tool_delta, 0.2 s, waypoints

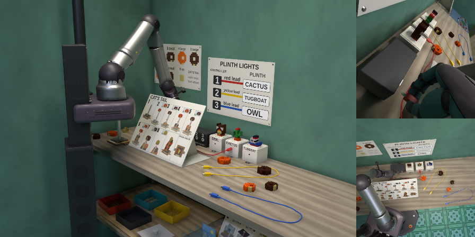R 33 500 1875, 1 100 4, 71 2 -71, 7, tips 16 33 124, 23 56 125, 7 55 126, -10 42 56, -22 42 51. Base. Camera 602, 0 24 97, 100 0 0

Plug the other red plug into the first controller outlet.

R495526550498497512493t503525490i498488495m498488494r501499500l501499501 B500500501
